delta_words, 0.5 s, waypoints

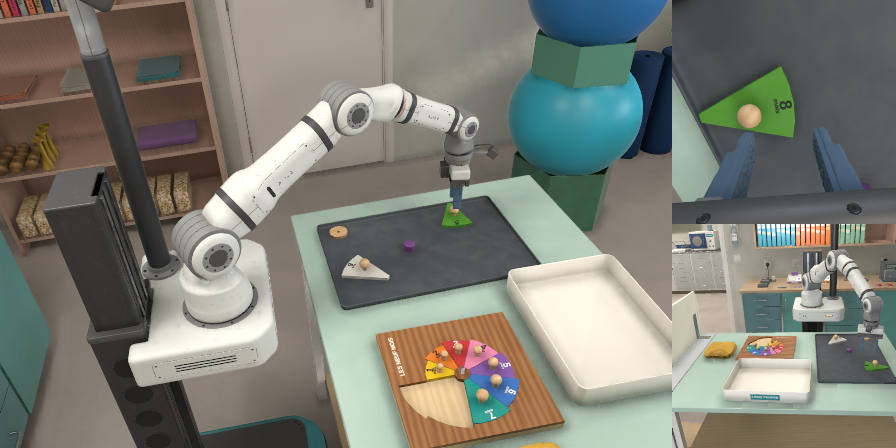R 267 911 1330, 0 100 0, -2 0 -100, 46. Base. Camera 1005, -4 59 81, 100 6 0

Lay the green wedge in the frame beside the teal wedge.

R right 3 down 23 away 36 tipaway 1 ccw 4 B500500500
